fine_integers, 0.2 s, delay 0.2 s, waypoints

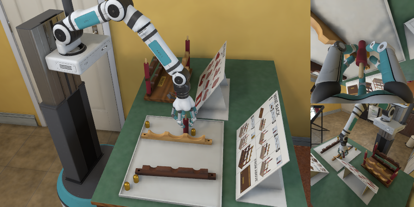R 693 -43 79, 11 -8 -99, 98 19 10, 43, tips 0 -30 147, 28 -9 147, 17 24 147, -17 24 147, -28 -9 147. Base. Camera 1048 -1117 1043, -35 72 -60, 92 38 -7
69311,-4276,7855,19188,23110,193,4289,0,-2968,14674,2777,-884,14659,1703,2362,14675,-1724,2399,14663,-2776,-910,14664,0,0,0

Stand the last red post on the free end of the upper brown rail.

69288,-4296,7401,19069,23188,160,4008,0,-2768,14674,2577,-884,14659,1603,2162,14675,-1624,2199,14663,-2576,-810,14664,-15,55,-1
